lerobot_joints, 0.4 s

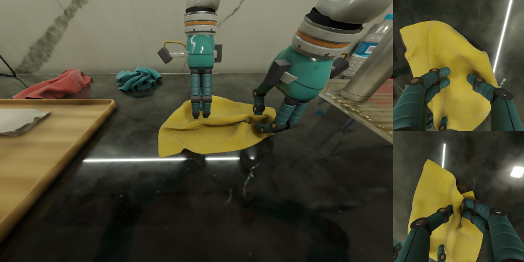R joints 82 58 -86 118 68 -69 -113, 425 -146 874, 23 5 -97, -94 -25 -23, 11, tips 0 -14 145, 12 16 146, -12 12 147. L joints 87 22 -78 65 -86 86 60, 470 -10 875, -18 -2 -98, 98 1 -18, 30, tips 0 24 145, 12 -23 146, -12 -23 147. Torso joints 488. Base. Head 0 42. Camera 192 0 1052, 74 0 -67, 0 -100 0
{"right_j1.pos": 81.8, "right_j2.pos": 58.3, "right_j3.pos": -85.6, "right_j4.pos": 118.0, "right_j5.pos": 68.5, "right_j6.pos": -68.8, "right_j7.pos": -112.6, "right_grip.pos": 8, "right_thumb_x.pos": 0.0, "right_thumb_y.pos": -14.1, "right_thumb_z.pos": 144.9, "right_index_x.pos": 11.5, "right_index_y.pos": 15.7, "right_index_z.pos": 146.0, "right_middle_x.pos": -11.5, "right_middle_y.pos": 11.6, "right_middle_z.pos": 146.5, "left_j1.pos": 87.2, "left_j2.pos": 21.7, "left_j3.pos": -77.5, "left_j4.pos": 65.4, "left_j5.pos": -85.6, "left_j6.pos": 85.9, "left_j7.pos": 60.5, "left_grip.pos": 24, "left_thumb_x.pos": 0.0, "left_thumb_y.pos": 23.8, "left_thumb_z.pos": 145.1, "left_index_x.pos": 11.5, "left_index_y.pos": -23.0, "left_index_z.pos": 146.5, "left_middle_x.pos": -11.5, "left_middle_y.pos": -23.1, "left_middle_z.pos": 146.5, "t1.pos": 487.6, "forward.pos": 0.0, "left.pos": 0.0, "turn_left.pos": 0.0, "pan.pos": 0.0, "tilt.pos": 42.1}

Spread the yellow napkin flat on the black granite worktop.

{"right_j1.pos": 81.6, "right_j2.pos": 58.1, "right_j3.pos": -85.7, "right_j4.pos": 117.8, "right_j5.pos": 68.2, "right_j6.pos": -68.6, "right_j7.pos": -112.6, "right_grip.pos": 8, "right_thumb_x.pos": 0.0, "right_thumb_y.pos": -13.8, "right_thumb_z.pos": 144.3, "right_index_x.pos": 11.5, "right_index_y.pos": 14.8, "right_index_z.pos": 145.3, "right_middle_x.pos": -11.5, "right_middle_y.pos": 11.4, "right_middle_z.pos": 146.6, "left_j1.pos": 87.0, "left_j2.pos": 21.7, "left_j3.pos": -77.6, "left_j4.pos": 65.5, "left_j5.pos": -85.7, "left_j6.pos": 85.7, "left_j7.pos": 60.5, "left_grip.pos": 24, "left_thumb_x.pos": 0.0, "left_thumb_y.pos": 23.9, "left_thumb_z.pos": 145.1, "left_index_x.pos": 11.5, "left_index_y.pos": -22.9, "left_index_z.pos": 146.5, "left_middle_x.pos": -11.5, "left_middle_y.pos": -23.8, "left_middle_z.pos": 146.6, "t1.pos": 487.6, "forward.pos": -0.1, "left.pos": 0.0, "turn_left.pos": 0.0, "pan.pos": 0.0, "tilt.pos": 42.0}
